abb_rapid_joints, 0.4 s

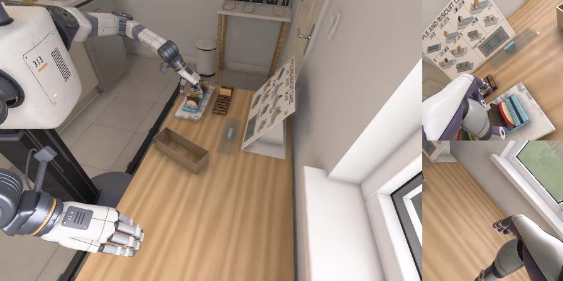R joints 15 136 -43 134 86 -13 36, 369 -432 250, 0 0 -100, 100 0 0, 96, tips 15 -12 123, 21 106 124, 4 106 125, -13 107 122, -28 104 102. L joints 47 67 -62 115 50 -53 35, 520 272 100, 1 0 -100, -95 31 0, 51, tips 15 -2 124, 15 -91 125, 6 -44 71, -10 -41 62, -22 -39 56. Torso joints 664. Base. Camera 562 -599 732, 5 67 -74, 100 -4 3
T_ROB_R: MoveAbsJ [15.4,135.5,-43.1,133.8,86.0,-13.0,36.4], vmax, fine, tool0;
T_ROB_R: g_MoveTo 96.0;
T_ROB_R: Set_thumb [14.9,-12.0,123.1];
T_ROB_R: Set_index [21.1,105.6,124.2];
T_ROB_R: Set_middle [3.9,106.3,125.3];
T_ROB_R: Set_ring [-12.6,106.7,121.6];
T_ROB_R: Set_little [-28.1,104.4,102.2];
T_ROB_L: MoveAbsJ [46.5,66.5,-61.9,115.0,49.7,-53.2,34.6], vmax, fine, tool0;
T_ROB_L: g_MoveTo 50.5;
T_ROB_L: Set_thumb [15.1,-2.1,124.2];
T_ROB_L: Set_index [15.0,-91.4,125.5];
T_ROB_L: Set_middle [6.5,-43.7,71.4];
T_ROB_L: Set_ring [-9.8,-40.9,62.2];
T_ROB_L: Set_little [-21.8,-39.0,56.1];
Set_torso [663.7];
Set_base [0.0,0.0,0.0];

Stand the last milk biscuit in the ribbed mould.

T_ROB_R: MoveAbsJ [15.6,135.5,-43.1,133.8,86.6,-13.2,35.8], vmax, fine, tool0;
T_ROB_L: MoveAbsJ [53.3,63.7,-62.4,102.5,59.8,-52.6,22.8], vmax, fine, tool0;
T_ROB_L: g_MoveTo 49.8;
T_ROB_L: Set_thumb [15.2,-2.7,124.3];
T_ROB_L: Set_index [15.0,-91.3,125.5];
T_ROB_L: Set_middle [6.5,-43.7,73.1];
T_ROB_L: Set_ring [-9.8,-41.1,64.9];
T_ROB_L: Set_little [-21.0,-38.9,58.8];
Set_torso [662.9];
